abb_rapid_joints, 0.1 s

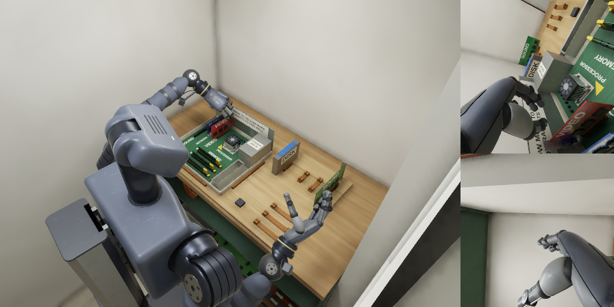R joints -20 3 2 139 113 -6 16, 422 -193 341, 44 58 68, 82 -57 -5, 96, tips 15 -12 123, 21 106 124, 4 106 125, -13 107 122, -28 104 102. L joints 45 57 -26 70 106 -78 -101, 602 403 158, 49 -11 -86, 0 99 -13, 19, tips 15 -30 124, 23 -63 126, 6 -64 126, -10 -41 65, -21 -39 59. Torso joints 684. Base. Camera -82 -491 1088, 43 55 -72, 78 -63 -2
T_ROB_R: MoveAbsJ [-20.1,3.5,1.7,139.4,113.3,-5.9,16.3], vmax, fine, tool0;
T_ROB_R: g_MoveTo 96.0;
T_ROB_R: Set_thumb [15.0,-12.1,123.1];
T_ROB_R: Set_index [21.1,105.7,124.2];
T_ROB_R: Set_middle [4.0,106.4,125.3];
T_ROB_R: Set_ring [-12.5,106.7,121.6];
T_ROB_R: Set_little [-28.1,104.4,102.2];
T_ROB_L: MoveAbsJ [44.8,56.6,-26.2,70.5,105.7,-77.5,-100.9], vmax, fine, tool0;
T_ROB_L: g_MoveTo 18.6;
T_ROB_L: Set_thumb [14.7,-29.9,124.2];
T_ROB_L: Set_index [23.4,-63.2,125.8];
T_ROB_L: Set_middle [6.0,-63.9,125.6];
T_ROB_L: Set_ring [-9.6,-40.8,65.5];
T_ROB_L: Set_little [-21.3,-38.9,58.9];
Set_torso [684.1];
Set_base [0.0,0.0,0.0];

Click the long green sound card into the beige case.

T_ROB_R: MoveAbsJ [-20.1,3.6,1.6,139.4,113.2,-5.8,16.4], vmax, fine, tool0;
T_ROB_R: Set_index [21.1,105.6,124.3];
T_ROB_R: Set_ring [-12.6,106.7,121.6];
T_ROB_L: MoveAbsJ [45.7,54.8,-29.8,77.1,102.7,-72.3,-93.6], vmax, fine, tool0;
T_ROB_L: g_MoveTo 19.2;
T_ROB_L: Set_thumb [14.9,-29.4,124.2];
T_ROB_L: Set_index [23.4,-63.4,125.8];
T_ROB_L: Set_middle [6.0,-64.1,125.6];
T_ROB_L: Set_ring [-9.6,-39.8,65.7];
T_ROB_L: Set_little [-21.2,-38.9,59.5];
Set_base [0.1,0.0,0.0];
